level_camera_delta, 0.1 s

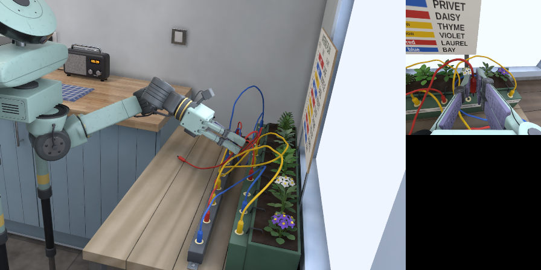R 126 396 884, 88 34 -34, -34 -6 -94, 11. Base. Camera 628, 4 40 92, 100 -10 0

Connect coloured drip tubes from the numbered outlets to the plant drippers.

R535510496503508488489
